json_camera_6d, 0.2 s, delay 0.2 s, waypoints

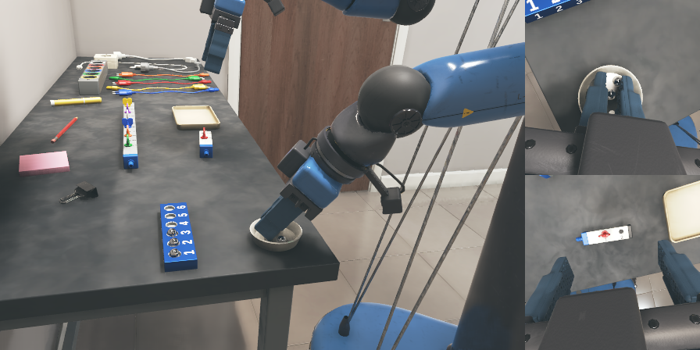R -98 -219 813, -32 88 34, -17 -41 90, 94. L 11 64 562, -57 63 53, 33 -41 85, 15. Camera 1049, 6 -91 -40
{"right": {"position": [-0.098, -0.219, 0.813], "rotation": [-0.932, -0.231, -0.278, -0.166, -0.410, 0.897], "gripper": 0.094}, "left": {"position": [0.011, 0.064, 0.562], "rotation": [-0.752, -0.659, -0.026, 0.334, -0.414, 0.847], "gripper": 0.015}}

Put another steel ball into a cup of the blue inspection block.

{"right": {"position": [-0.098, -0.219, 0.812], "rotation": [-0.932, -0.231, -0.279, -0.166, -0.410, 0.897], "gripper": 0.094}, "left": {"position": [0.011, 0.064, 0.562], "rotation": [-0.752, -0.658, -0.026, 0.333, -0.415, 0.847], "gripper": 0.011}}
